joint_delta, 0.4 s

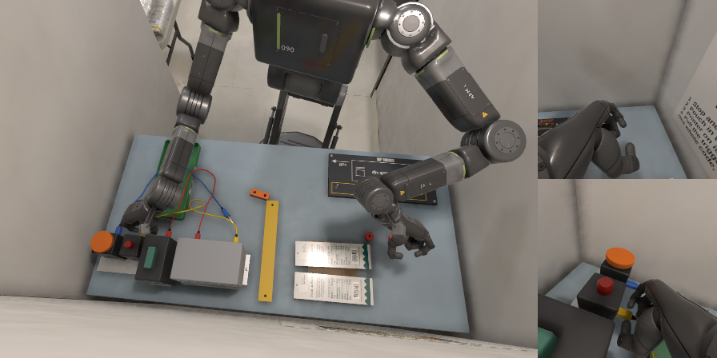R joints 36 13 -20 69 -17 -85 99, 609 -311 55, 34 6 -94, 18 -98 0, 11, tips 16 29 106, 18 65 108, 7 45 65, -10 42 58, -22 41 52. L joints 57 58 -73 111 28 -115 172, 450 414 166, 55 26 -80, 43 -90 0, 17, tips 17 -25 107, 17 -70 108, 6 -44 74, -9 -40 66, -21 -39 59. Torso joints 346. Base. Camera 682 132 971, -37 -14 -92, -34 94 -1

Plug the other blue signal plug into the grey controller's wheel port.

R430543484689555450427501t502499500i499502499m500498509r500499506l500499505 L499500500500500501501500t500500500i500500500m500500500r500499500l500500500 B500500500
